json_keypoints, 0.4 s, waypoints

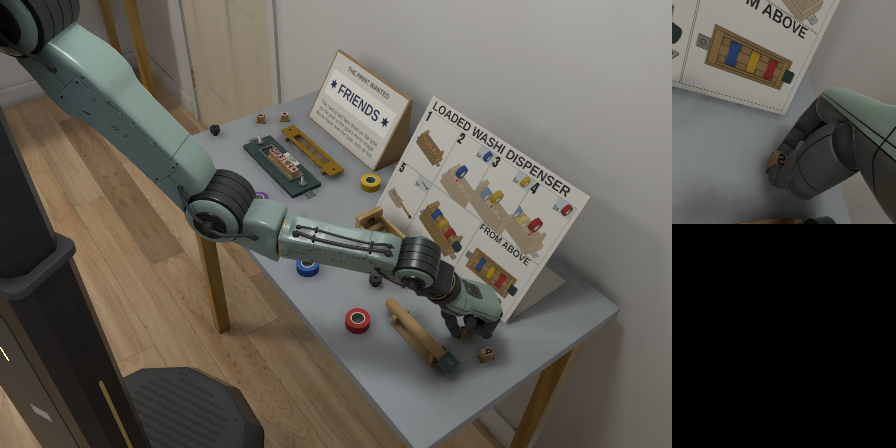R 298 -669 25, 0 0 -100, 58 -82 0, 4, tips 20 40 148, 21 75 150, 8 52 80, -14 50 71. Base. Camera -468 -767 996, 65 32 -69, 45 -89 1
{"arm": {"points": [297.9, -669.1, 145.4, 291.0, -659.6, 25.3, 304.8, -679.1, 25.4], "thumb": [19.8, 40.3, 148.1], "index": [20.9, 74.5, 149.8], "middle": [8.2, 51.9, 80.3], "ring": [-13.5, 49.5, 71.1]}, "base": [0.0, 0.0, 0.000]}

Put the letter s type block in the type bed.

{"arm": {"points": [304.4, -655.6, 203.2, 298.8, -647.9, 83.2, 310.3, -664.2, 83.2], "thumb": [20.7, 48.6, 146.0], "index": [22.4, 66.9, 147.5], "middle": [8.2, 52.9, 76.6], "ring": [-13.5, 50.3, 68.4]}, "base": [0.3, 0.0, 0.000]}
